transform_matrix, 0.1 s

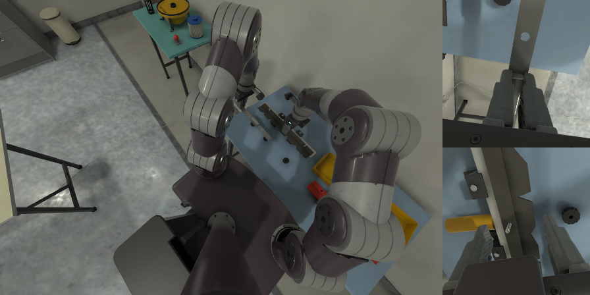R 465 76 121, 16 -3 -99, -98 15 -16, 62. L 392 330 113, 0 0 -100, -99 16 0, 12. Base. Camera -18 44 733, 26 27 -93, 73 -69 0
right matrix: -0.151 -0.976 0.159 0.465 -0.989 0.147 -0.033 0.076 0.009 -0.163 -0.987 0.121; gripper: 0.062
left matrix: -0.157 -0.988 -0.001 0.392 -0.988 0.157 -0.001 0.330 0.001 0.001 -1.000 0.113; gripper: 0.012
base: 0.000 0.000 0.000

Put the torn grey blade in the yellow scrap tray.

right matrix: -0.149 -0.976 0.159 0.468 -0.989 0.147 -0.026 0.081 0.002 -0.161 -0.987 0.105
left matrix: -0.157 -0.988 -0.002 0.392 -0.988 0.157 -0.003 0.329 0.003 0.001 -1.000 0.114; gripper: 0.000
